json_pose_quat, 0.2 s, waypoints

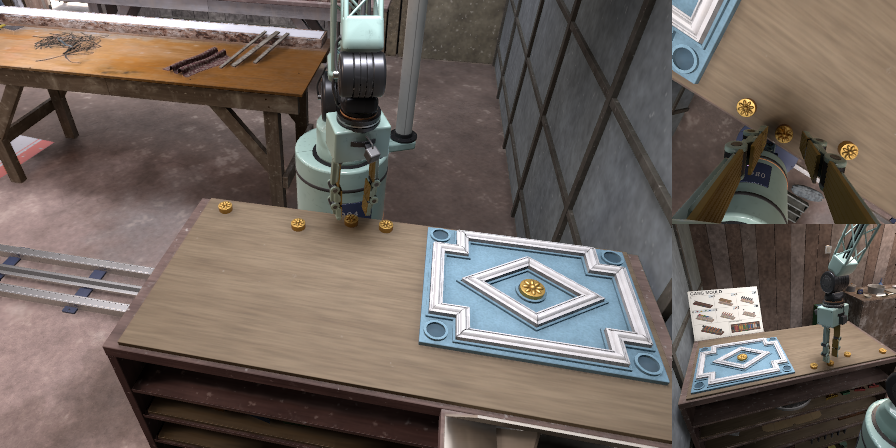R 389 -86 68, -9 1 -100, -1 -100 -1, 58. Base. Camera 1277 -379 786, -74 21 -64, 26 96 1
{"arm": {"position": [0.389, -0.086, 0.068], "rotation": [0.003, -0.999, 0.005, 0.043], "gripper": 0.058}, "base": [0.000, 0.000, 0.000]}

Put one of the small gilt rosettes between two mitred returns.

{"arm": {"position": [0.390, -0.087, 0.068], "rotation": [-0.001, -0.999, 0.005, 0.043]}}
